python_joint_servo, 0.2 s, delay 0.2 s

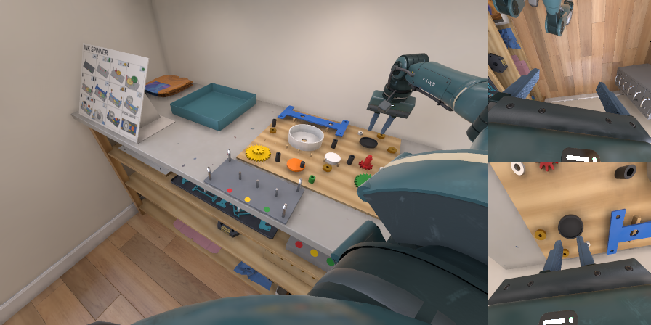R joints 85 90 -87 53 -94 80 -149, 310 -766 83, 6 -15 -99, 92 38 0, 28. L joints 110 77 -96 139 -77 95 -117, 290 269 150, 0 0 -100, 0 100 0, 110. Torso joints 343. Base. Head -36 42. Camera 97 -49 458, 60 -44 -67, -59 -81 0
right.servo_j([1.482, 1.571, -1.519, 0.929, -1.635, 1.404, -2.599])
right.gripper.move(0.028)
left.servo_j([1.923, 1.337, -1.683, 2.430, -1.343, 1.659, -2.042])
left.gripper.move(0.110)
torso.move(0.343)
base.move(0.000, 0.000, 0.000)
head.move(-0.629, 0.730)

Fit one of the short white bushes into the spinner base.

right.servo_j([1.482, 1.572, -1.519, 0.931, -1.635, 1.403, -2.598])
base.move(-0.032, -0.053, 0.091)
